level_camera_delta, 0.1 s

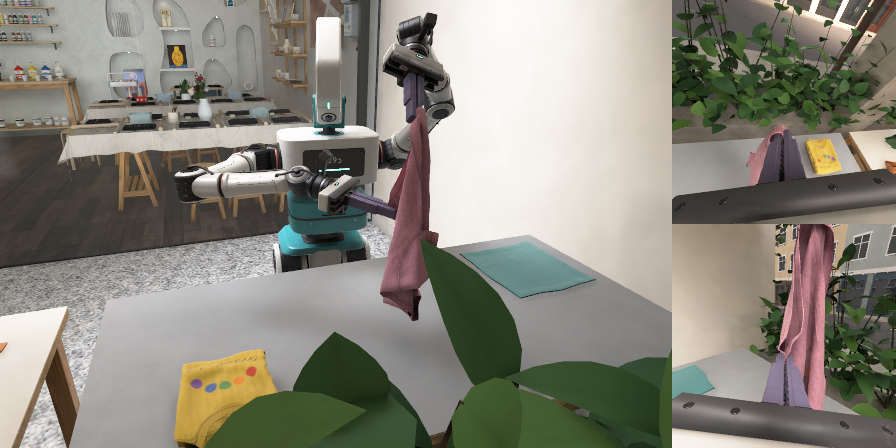R 133 371 969, 87 14 -48, -49 11 -86, 3. L 159 143 915, -8 61 -79, -91 -37 -20, 3. Base. Camera 1478, 0 38 92, 100 0 0

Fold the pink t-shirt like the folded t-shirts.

R502499510505498498499 L505501502502489512499 B500500500
